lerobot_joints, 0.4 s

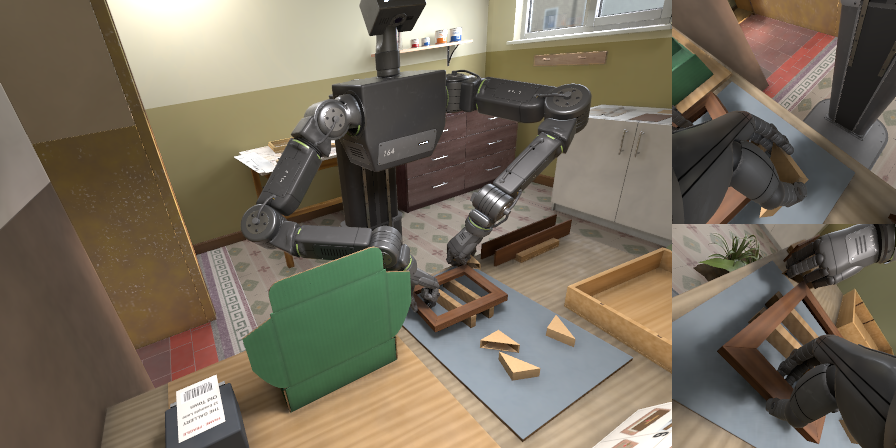R joints 10 50 -40 117 -120 60 134, 367 -164 872, 13 -11 -99, 10 99 -10, 18, tips 13 24 104, 19 55 105, 5 55 105, -9 36 47, -18 35 43. L joints 85 20 -125 108 99 -46 -26, 297 42 893, -17 41 -90, 36 87 33, 31, tips 13 -15 104, 20 -60 106, 5 -58 105, -8 -34 54, -18 -33 49. Torso joints 832. Base. Camera 909 -593 1442, -83 36 -43, 46 88 -13
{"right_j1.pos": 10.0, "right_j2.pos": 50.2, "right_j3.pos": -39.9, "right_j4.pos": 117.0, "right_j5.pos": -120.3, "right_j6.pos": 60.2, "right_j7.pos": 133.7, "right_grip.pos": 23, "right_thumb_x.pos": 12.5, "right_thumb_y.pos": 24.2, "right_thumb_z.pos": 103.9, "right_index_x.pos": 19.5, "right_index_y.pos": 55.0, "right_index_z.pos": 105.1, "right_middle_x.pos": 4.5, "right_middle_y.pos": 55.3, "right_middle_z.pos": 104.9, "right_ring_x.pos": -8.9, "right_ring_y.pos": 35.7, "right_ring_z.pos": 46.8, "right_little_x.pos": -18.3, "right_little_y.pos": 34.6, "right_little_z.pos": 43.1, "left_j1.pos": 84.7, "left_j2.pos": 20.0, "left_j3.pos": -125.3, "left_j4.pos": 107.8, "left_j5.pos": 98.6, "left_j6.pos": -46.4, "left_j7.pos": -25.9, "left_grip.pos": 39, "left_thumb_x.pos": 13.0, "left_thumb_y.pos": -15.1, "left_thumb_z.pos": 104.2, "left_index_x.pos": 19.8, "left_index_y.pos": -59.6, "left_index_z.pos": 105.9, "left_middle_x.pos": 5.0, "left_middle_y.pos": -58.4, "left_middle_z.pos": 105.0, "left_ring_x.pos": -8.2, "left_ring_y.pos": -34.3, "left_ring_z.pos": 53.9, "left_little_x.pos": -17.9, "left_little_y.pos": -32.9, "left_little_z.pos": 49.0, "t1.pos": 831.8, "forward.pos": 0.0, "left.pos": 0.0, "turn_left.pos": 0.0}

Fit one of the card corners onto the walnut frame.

{"right_j1.pos": 10.0, "right_j2.pos": 50.2, "right_j3.pos": -39.9, "right_j4.pos": 117.0, "right_j5.pos": -120.1, "right_j6.pos": 60.2, "right_j7.pos": 133.6, "right_grip.pos": 5, "right_thumb_x.pos": 13.8, "right_thumb_y.pos": 49.1, "right_thumb_z.pos": 94.0, "right_index_x.pos": 17.8, "right_index_y.pos": 40.8, "right_index_z.pos": 100.1, "right_middle_x.pos": 4.4, "right_middle_y.pos": 43.8, "right_middle_z.pos": 100.7, "right_ring_x.pos": -9.1, "right_ring_y.pos": 36.0, "right_ring_z.pos": 46.4, "right_little_x.pos": -17.7, "right_little_y.pos": 33.8, "right_little_z.pos": 43.7, "left_j1.pos": 83.6, "left_j2.pos": 21.3, "left_j3.pos": -125.3, "left_j4.pos": 108.3, "left_j5.pos": 94.7, "left_j6.pos": -42.3, "left_j7.pos": -26.2, "left_grip.pos": 18, "left_thumb_x.pos": 13.1, "left_thumb_y.pos": -20.2, "left_thumb_z.pos": 104.2, "left_index_x.pos": 20.0, "left_index_y.pos": -57.0, "left_index_z.pos": 105.2, "left_middle_x.pos": 5.0, "left_middle_y.pos": -56.3, "left_middle_z.pos": 105.0, "left_ring_x.pos": -8.2, "left_ring_y.pos": -34.3, "left_ring_z.pos": 52.3, "left_little_x.pos": -18.0, "left_little_y.pos": -32.9, "left_little_z.pos": 46.9, "t1.pos": 831.8, "forward.pos": 0.0, "left.pos": 0.0, "turn_left.pos": 0.0}
